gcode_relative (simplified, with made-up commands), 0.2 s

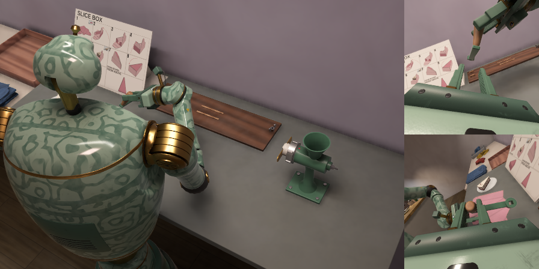R 424 54 1075, 10 97 -23, 92 -18 -36, 23. L 406 115 996, 86 -50 13, -36 -76 -54, 34. Base. Camera -667 -568 2119, 65 22 -72, 22 -97 -9

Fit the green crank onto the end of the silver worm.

T1 G91 G1 X0.0 Y0.0 Z0.0 A0.0 B0.0 C0.0 S1.1
T2 G91 G1 X3.5 Y-5.4 Z5.4 A-0.7 B-0.2 C0.0 S34.0
